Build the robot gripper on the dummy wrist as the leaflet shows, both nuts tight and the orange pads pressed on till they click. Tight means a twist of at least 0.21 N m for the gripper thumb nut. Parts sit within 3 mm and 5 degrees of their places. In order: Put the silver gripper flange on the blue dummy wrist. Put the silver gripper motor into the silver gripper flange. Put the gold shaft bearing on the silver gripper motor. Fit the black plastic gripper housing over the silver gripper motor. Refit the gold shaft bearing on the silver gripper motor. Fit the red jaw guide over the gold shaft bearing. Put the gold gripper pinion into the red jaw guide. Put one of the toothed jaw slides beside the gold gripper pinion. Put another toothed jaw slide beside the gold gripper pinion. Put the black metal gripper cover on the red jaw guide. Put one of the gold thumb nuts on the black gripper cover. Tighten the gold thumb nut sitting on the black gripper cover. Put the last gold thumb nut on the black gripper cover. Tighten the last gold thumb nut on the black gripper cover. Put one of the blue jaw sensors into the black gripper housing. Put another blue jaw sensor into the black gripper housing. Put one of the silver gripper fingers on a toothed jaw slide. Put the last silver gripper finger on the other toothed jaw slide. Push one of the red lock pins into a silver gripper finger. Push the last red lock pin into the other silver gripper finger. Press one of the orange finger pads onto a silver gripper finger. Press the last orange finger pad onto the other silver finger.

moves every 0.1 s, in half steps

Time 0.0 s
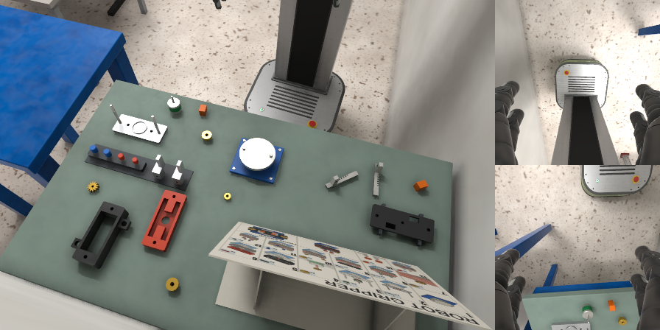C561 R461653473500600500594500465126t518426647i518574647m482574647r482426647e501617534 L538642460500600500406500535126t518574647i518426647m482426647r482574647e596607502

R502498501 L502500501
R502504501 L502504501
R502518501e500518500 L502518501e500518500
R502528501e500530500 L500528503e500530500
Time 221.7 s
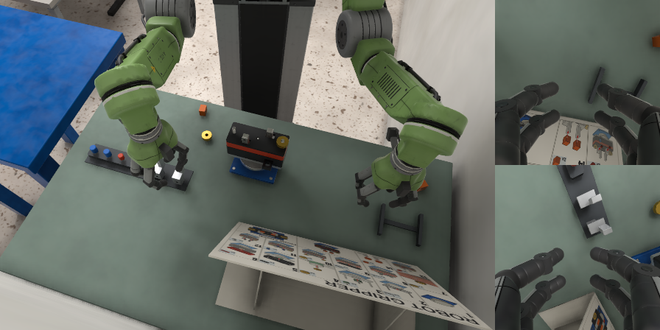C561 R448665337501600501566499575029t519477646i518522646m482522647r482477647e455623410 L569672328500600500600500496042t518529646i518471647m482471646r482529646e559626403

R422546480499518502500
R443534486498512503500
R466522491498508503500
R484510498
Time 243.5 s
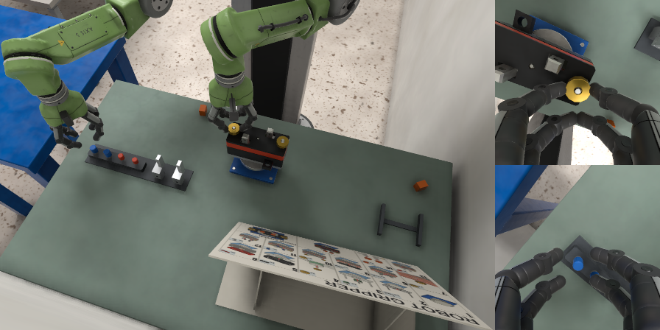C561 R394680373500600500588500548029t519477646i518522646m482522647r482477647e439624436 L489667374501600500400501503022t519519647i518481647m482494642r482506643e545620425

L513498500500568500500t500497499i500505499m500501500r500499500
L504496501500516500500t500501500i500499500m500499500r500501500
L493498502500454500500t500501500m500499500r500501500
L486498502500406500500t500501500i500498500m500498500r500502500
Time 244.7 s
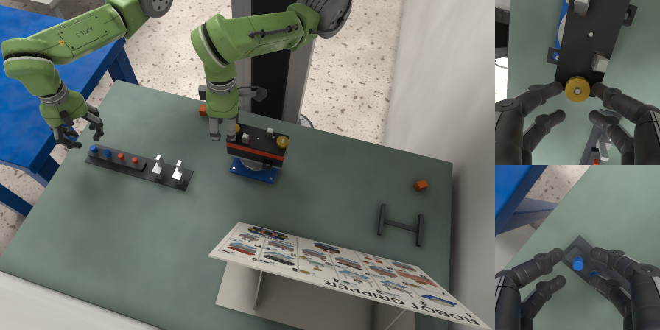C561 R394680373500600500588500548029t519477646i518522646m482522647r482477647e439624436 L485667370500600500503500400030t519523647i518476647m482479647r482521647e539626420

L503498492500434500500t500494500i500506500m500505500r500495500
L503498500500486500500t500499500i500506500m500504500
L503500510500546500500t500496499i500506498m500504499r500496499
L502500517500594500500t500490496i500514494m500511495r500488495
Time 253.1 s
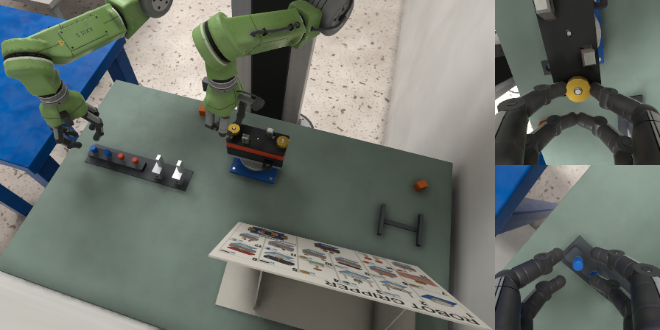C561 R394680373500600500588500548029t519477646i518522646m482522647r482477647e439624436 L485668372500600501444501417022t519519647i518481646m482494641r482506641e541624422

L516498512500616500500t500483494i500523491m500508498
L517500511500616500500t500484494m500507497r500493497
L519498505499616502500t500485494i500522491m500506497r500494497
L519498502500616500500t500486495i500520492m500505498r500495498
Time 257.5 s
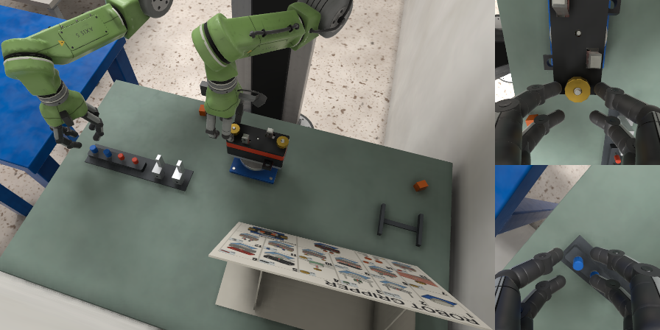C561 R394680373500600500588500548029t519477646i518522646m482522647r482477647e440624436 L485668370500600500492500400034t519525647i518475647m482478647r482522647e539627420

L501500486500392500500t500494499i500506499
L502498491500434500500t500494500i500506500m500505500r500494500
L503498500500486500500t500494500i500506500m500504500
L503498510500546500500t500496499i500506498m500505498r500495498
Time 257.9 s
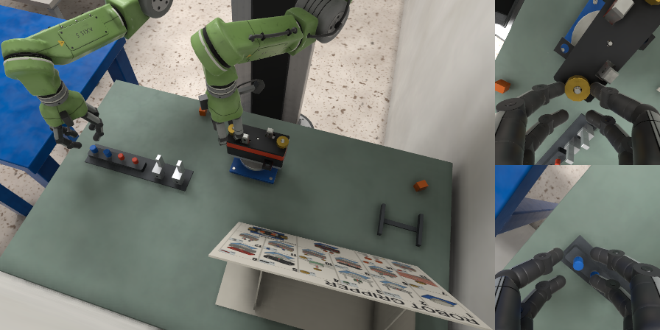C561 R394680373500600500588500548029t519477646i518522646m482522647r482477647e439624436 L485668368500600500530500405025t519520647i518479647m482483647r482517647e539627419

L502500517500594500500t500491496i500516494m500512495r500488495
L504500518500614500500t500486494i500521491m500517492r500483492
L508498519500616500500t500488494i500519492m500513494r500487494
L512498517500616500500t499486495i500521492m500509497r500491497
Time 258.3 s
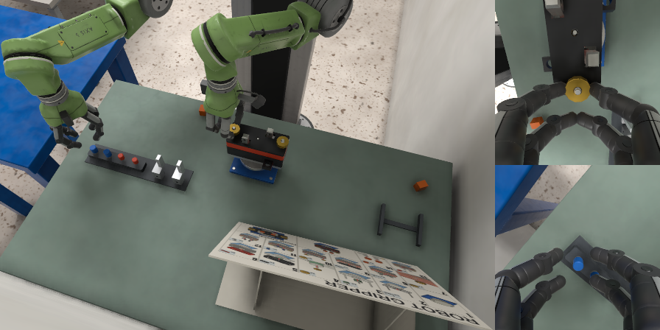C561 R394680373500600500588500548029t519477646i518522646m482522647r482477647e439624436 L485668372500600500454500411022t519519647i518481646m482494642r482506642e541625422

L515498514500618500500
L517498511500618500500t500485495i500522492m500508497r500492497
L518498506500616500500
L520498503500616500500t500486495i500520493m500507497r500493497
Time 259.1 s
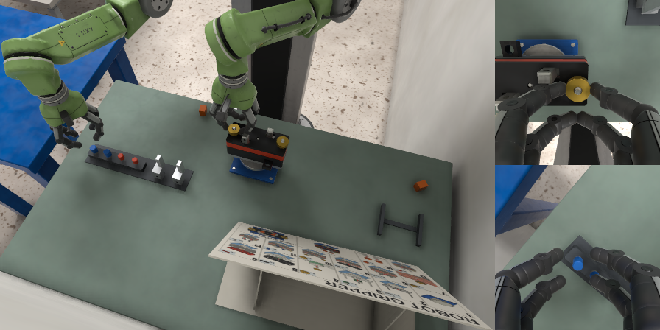C561 R394680373500600500588500548029t519477646i518522646m482522647r482477647e439624435 L491668374501600500405501531024t519520647i518480647m482493643r482507643e546619426

L486500502500406500500t500501499i500498499m500498499r500502499
L484498501499386502500t500502500i500498500m500498500r500502500
L486498499499382502500t500505500i500495500m500492501r500508501
L486500495500384500500t500505500i500495500m500487503r500514503
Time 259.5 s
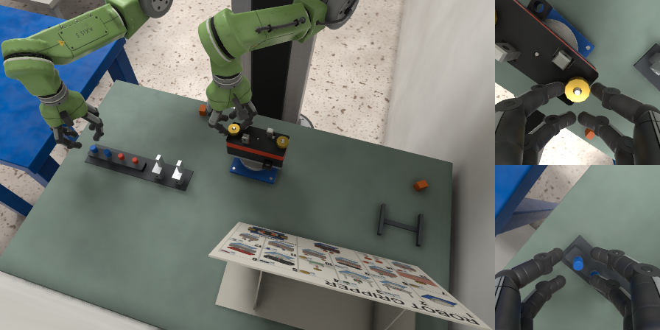C561 R394680373500600500588500548029t519477646i518522646m482522647r482477647e439624436 L487668374500600500412500453030t519523647i518477647m482490643r482509643e543623424

L489500489500384500500t500502500i500497500m500486503r500514503
L493500487500382500500m500489502r500511502
L495498484500382500500t500497500i500504500m500500502r500499502
L499500484500384500500t500494500i500506500m500503501r500497501
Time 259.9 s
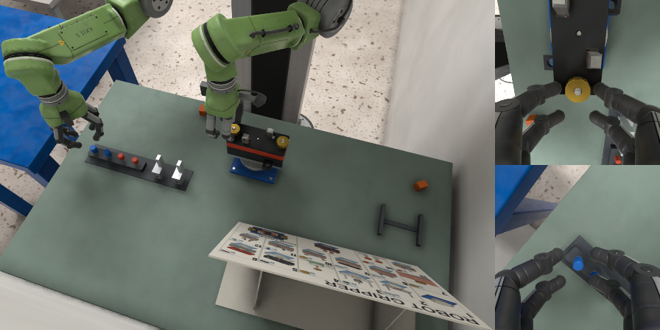C561 R394680373500600500588500548029t519477646i518522646m482522647r482477647e439624436 L485668371500600500481500402034t519525647i518474647m482477646r482523646e540626421

L501500486500392500500i500506500
L503498492499434502500t500494500i500506500m500505500r500495500
L503498500500486500500t500499500i500506500m500504500
L503500510500546500500t500494497i500510496m500508497r500491497
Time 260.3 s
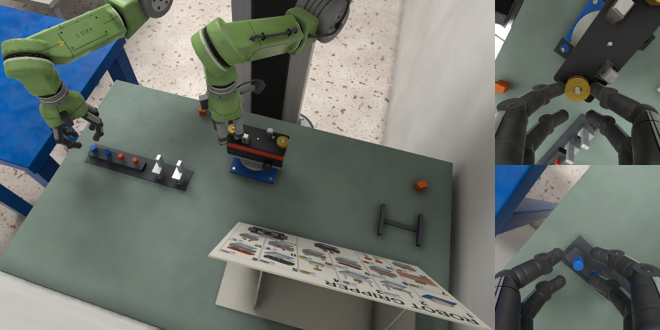C561 R394680373500600500588500548029t519477646i518522646m482522647r482477647e439624436 L485668368500600500530500405025t519520647i518479648m482483647r482517647e539627419

L502500517500594500500t500488495i500518492m500515493r500485493
L504498518500614500500t500485494i500521491m500517492r500483492
L506498518500616500500
L511498516500616500500t500485494i500521491
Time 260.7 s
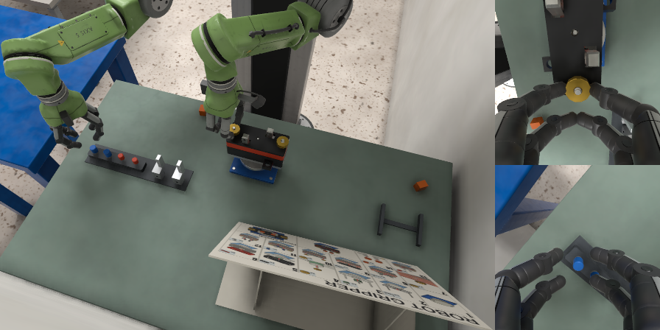C561 R394680373500600500588500548029t519477646i518522646m482522647r482477647e439624436 L485668372501600500454501411022t519519646i518481646m482494642r482506642e541625422

L515498514500618500500
L517498511500618500500i500520492m500507497r500493497
L519498508500616500500
L520498503500616500500
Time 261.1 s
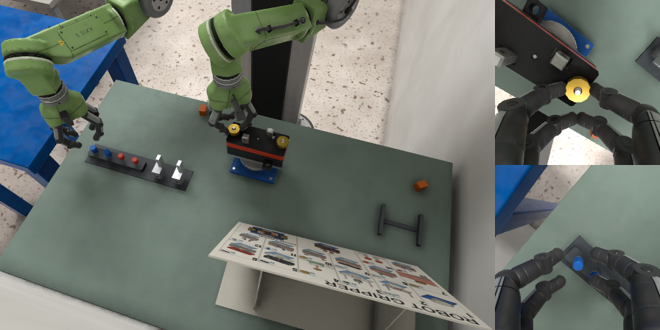C561 R394680373500600500588500548029t519477646i518522646m482522647r482477647e439624436 L488668374501600500402501481022t519519646i518481647m482494642r482506642e544622425

L518498499500608500500t500490496i500515494m500505498r500495498
L511496499500568500500t500496499i500505498m500502499r500498499
L504496501500516500500t500501500i500499500m500499500r500501500
L494498501499454502500t500501500i500499500m500499500r500501500
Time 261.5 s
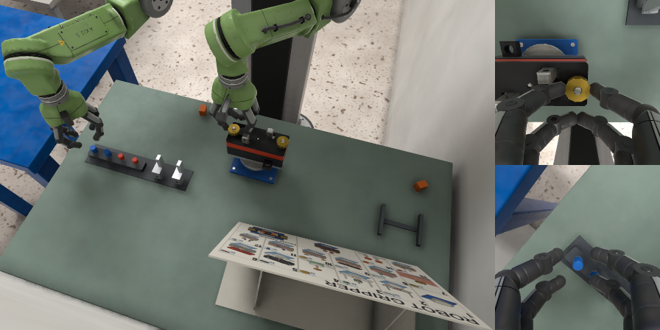C561 R394680373500600500588500548029t519477646i518522646m482522647r482477647e439624435 L490668374501600500405501531025t519520647i518480647m482493642r482507642e546619426

L488498503499408502500t500502500i500498500m500498500r500502500
L484498501500390500500t500502500i500498500m500498500r500502500
L484500498500386500500t500505500i500495500m500492501r500508501
L486500495500386500500t500504500m500487503r500513503
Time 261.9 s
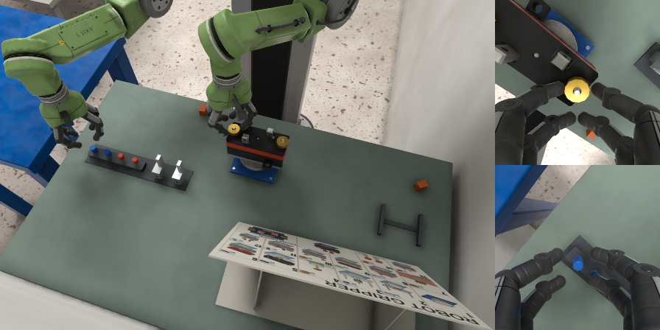C561 R394680373500600500588500548029t519477646i518522646m482522647r482477647e439624436 L487668374500600500411500455030t519523647i518477647m482490642r482510643e543623424

L489498491500386500500t500502500i500497500m500487504r500514504
L493500487500386500500m500490503r500511503
L494500485500386500500t500497500i500504500m500499502r500500502
L498500486500386500500t500495500i500506500m500503501
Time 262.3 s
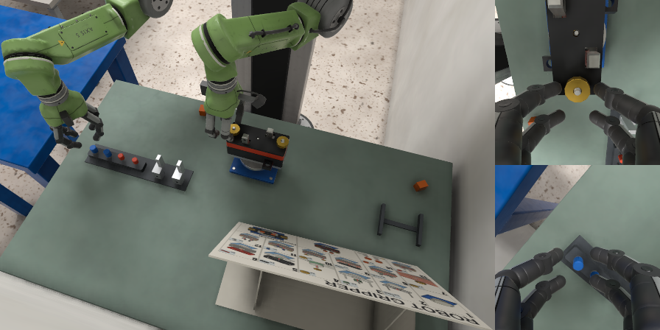C561 R394680373500600500588500548029t519477646i518522646m482522647r482477647e439624436 L485668371500600500477500403035t519525647i518474647m482478646r482523646e540626421

L501498486499394502500t500495500
L503498492499434502500t500495500i500506500m500505500r500495500
L504500498500478500500t500495500i500506500m500504500
Lt500496498i500506498m500505498r500495498
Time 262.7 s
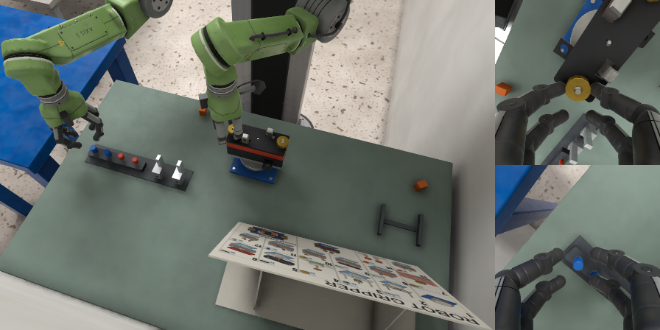C561 R394680373500600500588500548029t519477646i518522646m482522647r482477647e439624436 L485668369500600500528500404025t519520647i518479647m482483647r482517647e539627419

Lt500491496i500514494m500512495r500487495
Lt500486494i500522490m500519491r500481491
Lt500485495
Lt500485494i500522491m500511495r500489495
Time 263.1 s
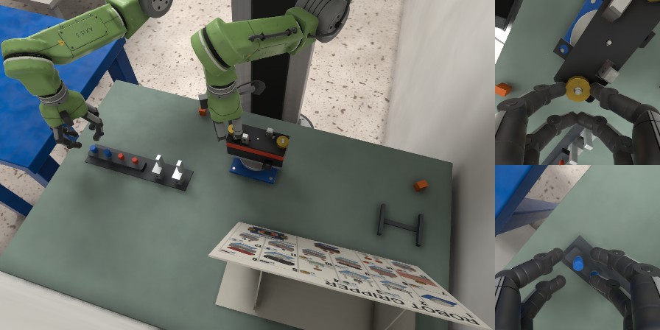C561 R394680373500600500588500548029t519477646i518522646m482522647r482477647e439624436 L485668369500600500528500404022t519519646i518481646m482494642r482506642e539627419

L502498504500522500500i500521491m500508496r500492496
L501498511500558500500t500486495i500521492
L502498514500584500500
L505498516500592500500
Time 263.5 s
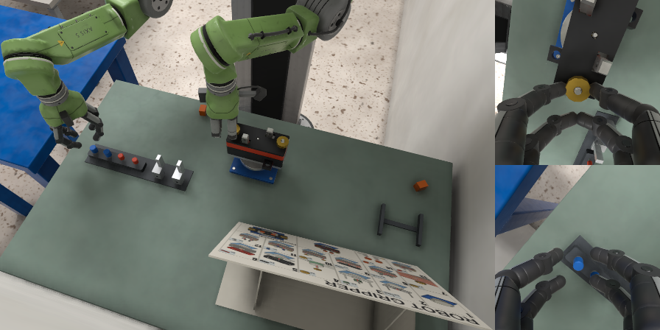C561 R394680373500600500588500548029t519477646i518522646m482522647r482477647e439624436 L484668370500600500490500401022t519519646i518481646m482494642r482506642e539626420

L506498512500578500500t500487495i500520492m500507497r500493497
L507498508500554500500
L506498505500538500500
L500500500500492500500
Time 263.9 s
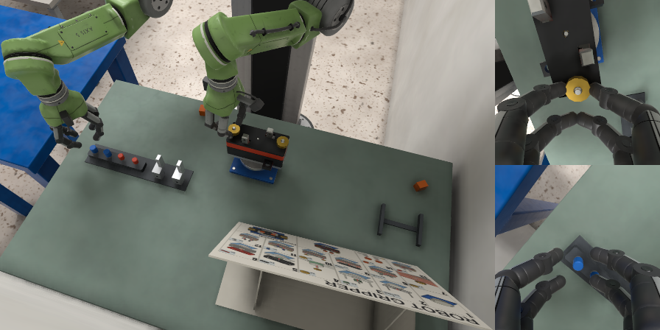C561 R394680373500600500588500548029t519477646i518522646m482522647r482477647e439624436 L485668372500600500446500416022t519519646i518481646m482494642r482506642e541625422

L500500497500476500500
hold
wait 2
L503498500t500491497i500514495m500504498r500496498
L503496500499498502500t500497499i500504499m500501499r500499499
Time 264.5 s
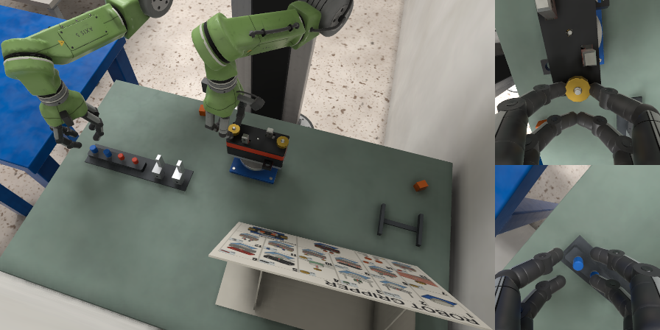C561 R394680373500600500588500548029t519477646i518522646m482522647r482477647e439624435 L485668372500600500455500410022t518519646i518481646m482494642r482506642e540625421

L501496498499486502500t500501500i500499500m500499500r500501500
L501498498500474500500t500501500i500499500m500499500r500501500
L501500496500470500500t500502500i500499500m500498500r500502500
L501500496500468500500t500502500i500498500m500498500r500502500
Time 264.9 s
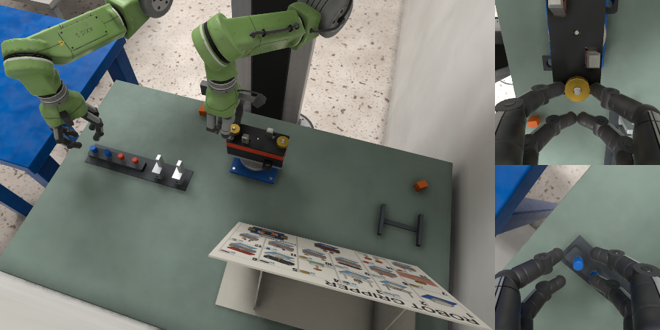C561 R394680373500600500588500548029t519477646i518522646m482522647r482477647e439624436 L485668371500600500470500405027t518521647i518478647m482492642r482508643e540626421

L501500498500468500500t500506500i500495500m500490502r500510502
L501500498500470500500i500494499m500486503r500514503
L501500498500482500500t500503500i500496499m500486503r500515503
Li500499500m500490502
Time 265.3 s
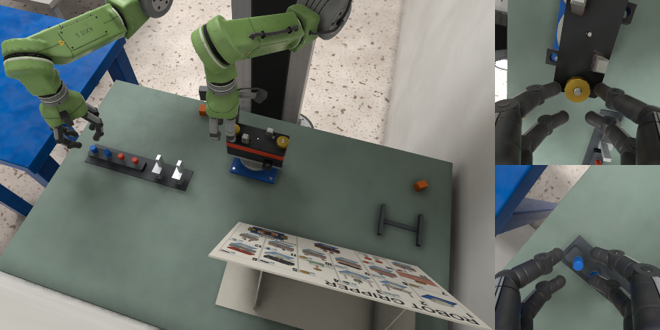C561 R394680373500600500588500548029t519477646i518522646m482522647r482477647e439624436 L485668370500600500490500400038t518527647i518473646m482480645r482520645e540626420

Lm500494501r500506501
Lm500496501
L502498501500496500500r500502501
L501498498499476502500
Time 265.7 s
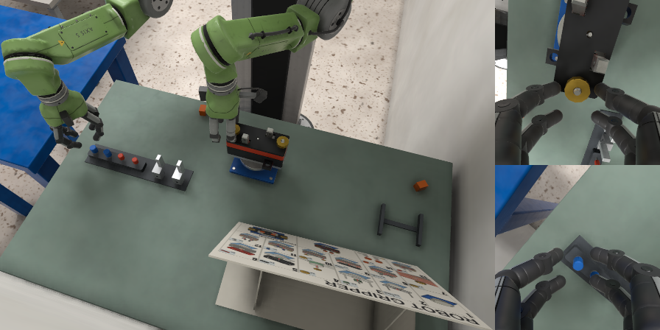C561 R394680373500600500588500548029t519477646i518522646m482522647r482477647e439624436 L485668370500600500492500400037t518526647i518473647m482474646r482525646e539626420

L501498496499460502500t500497500i500503500m500502501r500498501
L502496497500472500500t500492500i500509500m500508500r500492500
L503498500500490500500t500488500i500512500m500512500r500488500
L502500501t500489500i500512500m500512500r500488500
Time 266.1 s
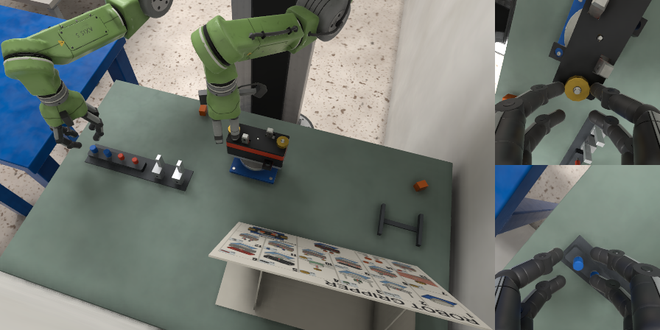C561 R394680373500600500588500548029t519477646i518522646m482522647r482477647e439624436 L485668369500600500511500401025t518520647i518479647m482480647r482520647e539627420

Lt500495498i500509497m500508497r500492497
Lt500487493i500522489m500517491r500483491
Lt500480489i500532483m500524486r500476486
L502500501t500479490m500520489
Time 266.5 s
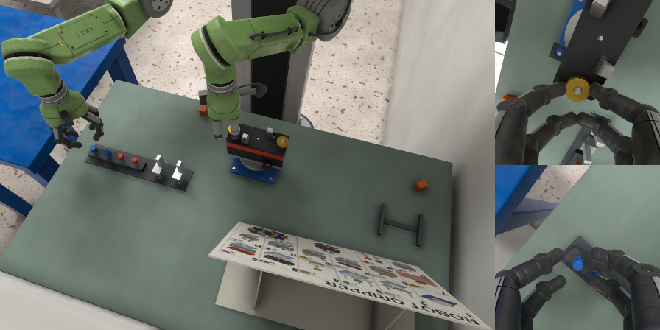C561 R394680373500600500588500548029t519477646i518522646m482522647r482477647e439624436 L485668369500600500511500401022t518519646i518481646m482494641r482506641e539627420

Lt500479490i500531484
Lt500479490
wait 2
L502500501500502500500
L502500504500512500500
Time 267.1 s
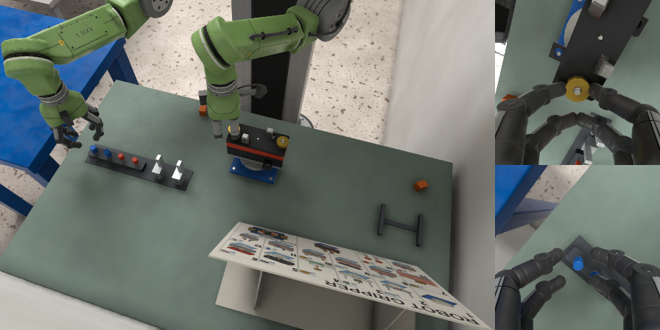C561 R394680373500600500588500548029t519477646i518522646m482522647r482477647e439624436 L485668369500600500509500400021t518518646i518481646m482494641r482505641e539627420

L501498506500524500500
L502498507500530500500
L502498507500530500500
L502500507500530500500
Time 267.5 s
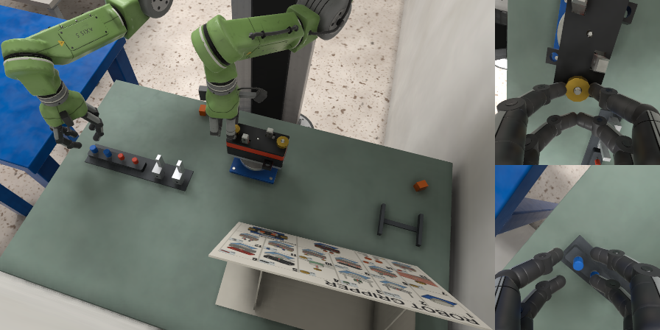C561 R394680373500600500588500548029t519477646i518522646m482522647r482477647e439624436 L485668370500600500488500401021t518518646i518481646m482494641r482505641e540626420

L504498505500528500500
L502498504500518500500
hold
hold
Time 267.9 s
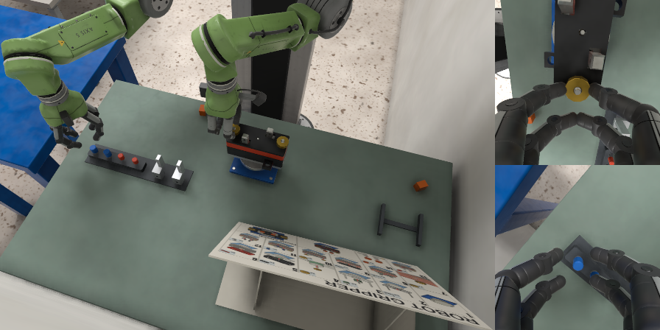C561 R394680373500600500588500548029t519477646i518522646m482522647r482477647e439624436 L485668371500600500477500403021t519518646i518481646m482494641r482505641e540626421

Lt500484493i500524489m500512494r500488494
L502498501500498500500t500494498i500509497m500504498r500496498
L501498498500482500500t500501500i500499500m500499500r500501500
L501498496500470500500t500501500i500499500m500499500r500501500
L501500498499478502500t500502500i500499500m500498500r500502500
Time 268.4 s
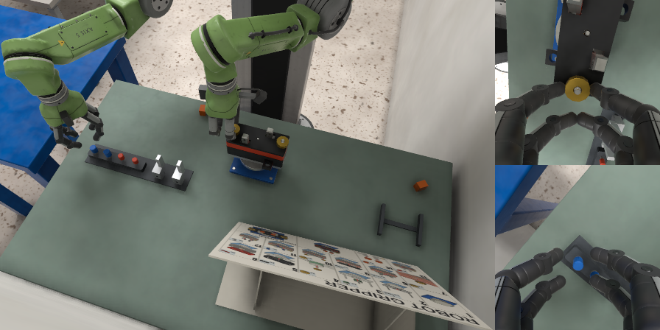C561 R394680373500600500588500548029t519477646i518522646m482522647r482477647e439624436 L484668370500600500489500401026t519520646i518479646m482493642r482507642e539626420

L503500500t500502500i500499500m500498500r500502500
Lt500506500i500495500m500492501r500508501
Lt500506500i500494500m500487503r500514503
Lt500503500m500486504r500514504
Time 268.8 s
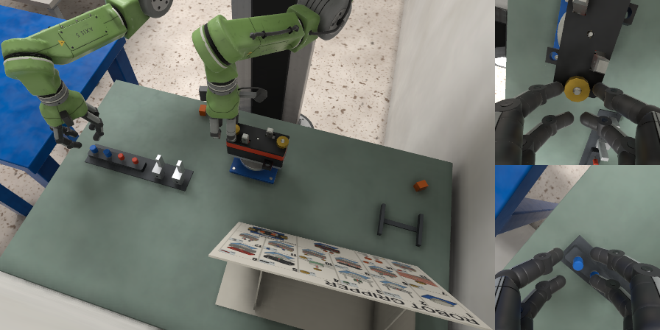C561 R394680373500600500588500548029t519477646i518522646m482522647r482477647e439624436 L485668370499600500492499400035t519526646i518475647m482486643r482513643e540627421

Li500499500m500489504r500512504
L502498504500504500500t500495500i500507500m500502502r500498502
L502498504501514498500t500489500i500512500m500509501r500490501
L502498504501516498500t500489500i500512500m500511500
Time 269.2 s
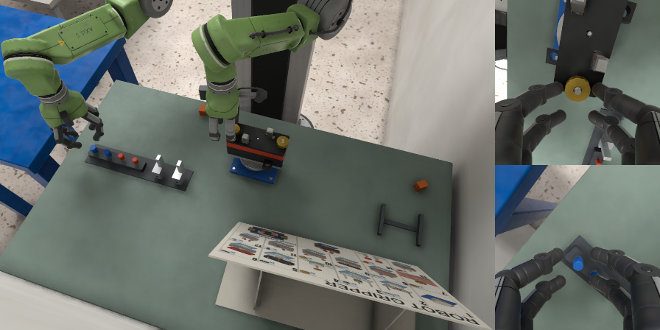C561 R394680373500600500588500548029t519477646i518522646m482522647r482477647e439624436 L485668370500600500487500401028t519522646i518478647m482481646r482519646e540626420

Lt500490500i500507500m500504500r500495500
L502500501t500499500i500504499
Lt500490496i500516493m500511495r500488495
Lt500482491i500528486m500523488r500477488
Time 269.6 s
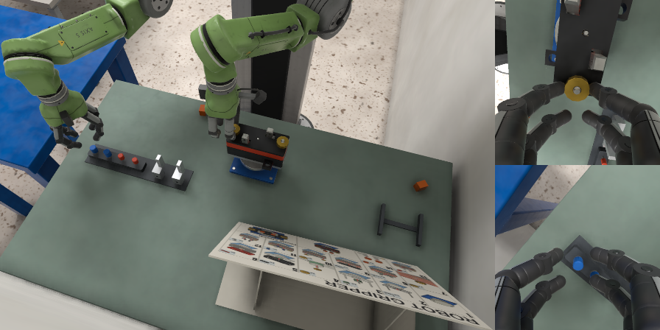C561 R394680373500600500588500548029t519477646i518522646m482522647r482477647e439624436 L485668370500600500484500401024t519519647i518479647m482487646r482512646e539626420

Lt500478489i500533483m500527485r500473485
L503500502499508502500t500478489m500520489r500480488
L504498505499522502500t500476489i500535483m500522488r500478487
L502498507500530500500t500476489i500536482
